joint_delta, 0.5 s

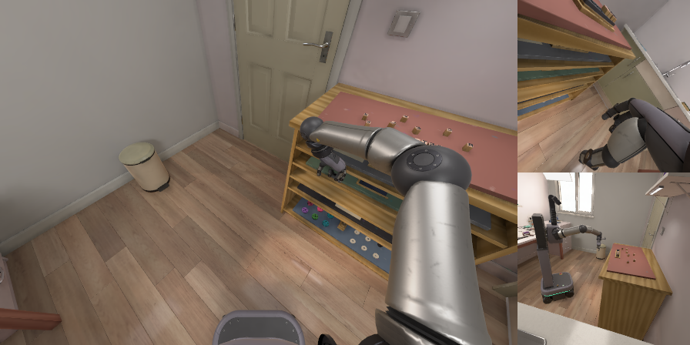R joints 114 26 44 69 103 99 -34, 543 -249 816, 0 0 -100, -44 -90 0, 39, tips 12 4 104, 13 75 105, 6 37 62, -8 33 55. Torso joints 626. Base. Head 0 48. Camera 130 -2 1297, 67 0 -74, 0 -100 0

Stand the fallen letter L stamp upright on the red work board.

R501500499502501499501499t500500500i499500500m500500500r500500499 T450 B500500500
